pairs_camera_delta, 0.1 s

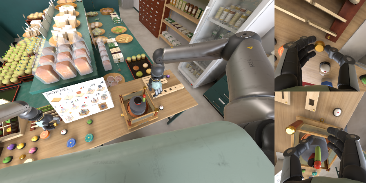R 125 1 715, 4 56 83, 67 60 -44, 37, tips 0 -28 145, 23 26 146, 0 27 147, -23 26 147. L -673 266 750, -3 58 81, 75 -52 40, 25, tips 0 20 143, 23 -19 145, 0 -22 146, -23 -19 146. Base. Camera 805, 0 -55 -84

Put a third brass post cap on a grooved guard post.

R: position x=+0 y=+0 z=+0 rotation rx=+0.0 ry=-0.1 rz=+0.0 grip=-1 thumb thumb_x=+0 thumb_y=+0 thumb_z=+0 index index_x=+0 index_y=+0 index_z=+0 middle middle_x=+0 middle_y=+0 middle_z=+0 ring ring_x=+0 ring_y=+0 ring_z=+0 | L: position x=+23 y=-6 z=-34 rotation rx=+0.0 ry=-0.1 rz=-0.3 grip=-15 thumb thumb_x=+0 thumb_y=-3 thumb_z=-1 index index_x=+0 index_y=+0 index_z=+0 middle middle_x=+0 middle_y=+5 middle_z=-1 ring ring_x=+0 ring_y=+0 ring_z=+0 | base forward=+0 left=+0 turn_left=+0.0
